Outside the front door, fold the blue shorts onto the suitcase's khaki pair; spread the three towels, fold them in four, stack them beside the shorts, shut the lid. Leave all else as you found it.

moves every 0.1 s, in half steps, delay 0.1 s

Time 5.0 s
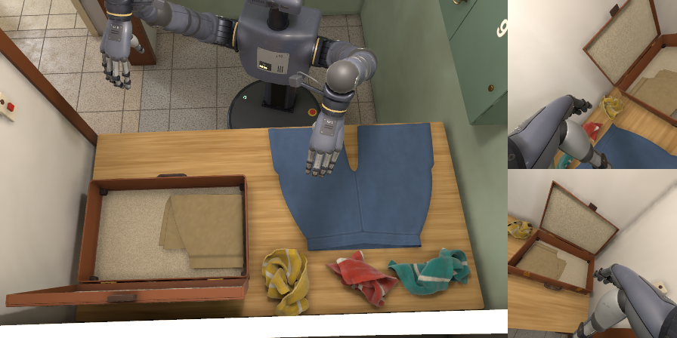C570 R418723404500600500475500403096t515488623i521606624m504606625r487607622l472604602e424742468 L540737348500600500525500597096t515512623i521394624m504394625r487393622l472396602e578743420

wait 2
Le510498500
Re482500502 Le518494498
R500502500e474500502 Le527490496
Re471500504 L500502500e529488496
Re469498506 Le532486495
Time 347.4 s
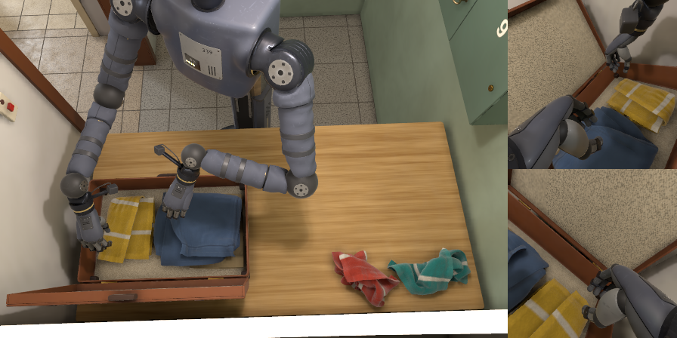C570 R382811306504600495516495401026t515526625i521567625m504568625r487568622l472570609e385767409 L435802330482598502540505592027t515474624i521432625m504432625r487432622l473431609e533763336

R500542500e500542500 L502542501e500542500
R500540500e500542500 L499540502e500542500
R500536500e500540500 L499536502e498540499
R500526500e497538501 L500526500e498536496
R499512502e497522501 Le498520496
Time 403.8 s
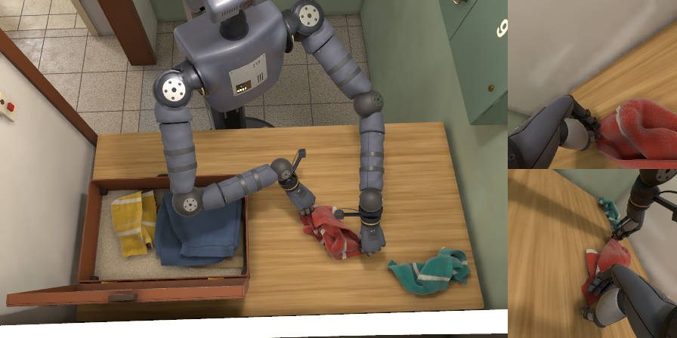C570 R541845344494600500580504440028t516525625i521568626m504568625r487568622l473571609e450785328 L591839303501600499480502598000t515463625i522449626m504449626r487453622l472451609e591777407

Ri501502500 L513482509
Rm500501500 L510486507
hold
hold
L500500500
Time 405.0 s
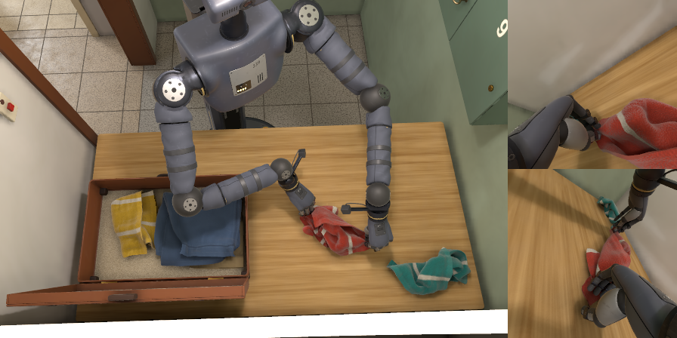C570 R541845344494600500580504440028t516525625i521568625m504568625r487568622l473571609e450785328 L595834307501600499479501598000t514463625i522449626m504449626r487453622l472451609e596774410

L532490524502490501500
L531490526500488500500
Ri500502501 L531490526500488500500
L531490526502490501500
L532488524502490501500
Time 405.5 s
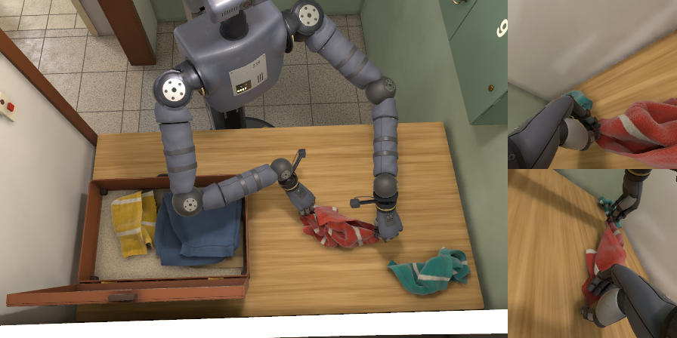C570 R541845344494600499580504440028t516525625i521568625m504568625r487568622l473571609e450785328 L603831313500600499469501595000t514463625i522449626m504449626r487453622l472451609e601774416

L532490524502490501500
L531492526502490501500
L530494527503488499500
L528496531503488499500
L525500531502488501500
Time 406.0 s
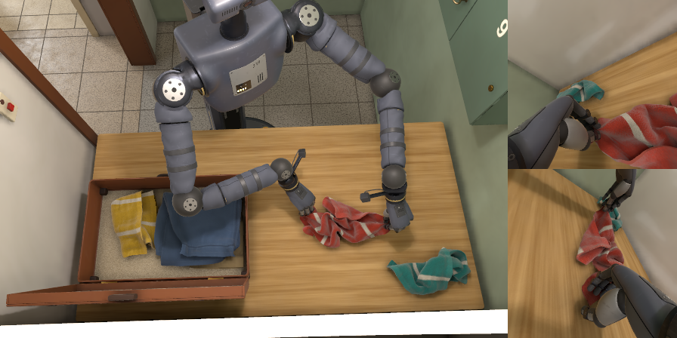C570 R541845344494600500580504440028t516525625i521568626m504568626r487568622l473571609e450785328 L612828321500600501460499592000t514463625i522449626m504449626r487453622l472451609e605773422

L526502532502488501500
Ri500502500 L524502533502488501500
L524502533502488501500e514494526
Rm501500499 L524502533502488501500e514492526
L524502533502486501500
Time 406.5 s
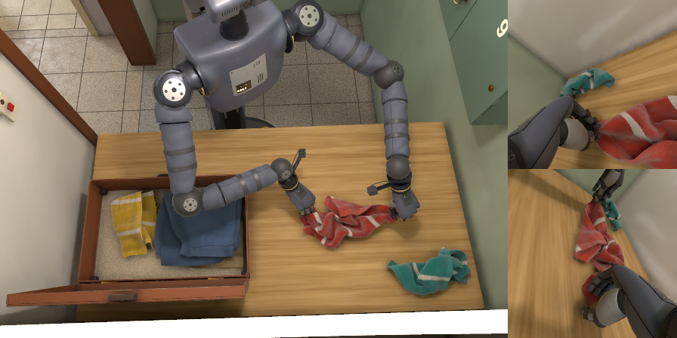C570 R541845344494600500580504440028t516525625i521568625m504568625r487568622l473571609e450785328 L618829330499600502450498586000t514463625i522449626m504449626r487453622l472451609e608772430

L524504533502486501500
L521504529502490501500
Rm500501501 L514502522502492501500
L509500511
Rm499501501 L503500502
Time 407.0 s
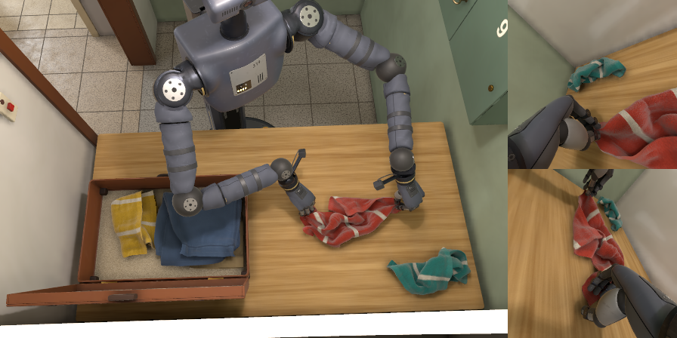C570 R541845344494600500580504440028t516525625i521568625m505568625r487568622l473571609e450785328 L623829338498600503441496581000t514463625i522449626m504449626r487453622l472451609e610772436

Ri500502501
hold
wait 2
L507502504
L513504509
Ri501502500 L522506515502498501500
